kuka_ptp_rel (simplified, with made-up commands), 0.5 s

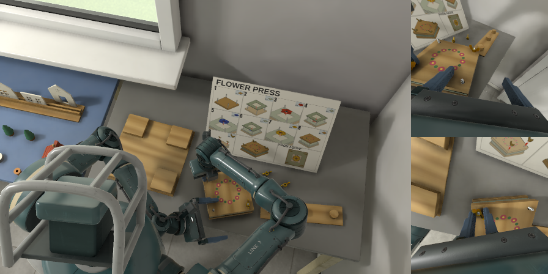R joints 83 14 -105 93 82 -74 -152, 413 -5 64, -1 0 -100, 80 -60 -1, 19. L joints 48 15 -110 116 -22 -70 -97, 318 -111 60, 68 -57 -46, -66 -75 -4, 110. Torso joints 390. Base. Camera 24 -275 1358, 35 25 -90, 59 -81 0

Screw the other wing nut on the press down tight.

R: PTP_REL {A1 -2.35, A2 0.54, A3 2.98, A4 -0.07, A5 -1.99, A6 -2.47, A7 56.62}
R: GRIP(9.5)
L: PTP_REL {A1 0.06, A2 -0.05, A3 0.06, A4 0.09, A5 0.14, A6 -0.10, A7 -0.10}
L: GRIP(109.5)
SET_torso({t1 -0.8})
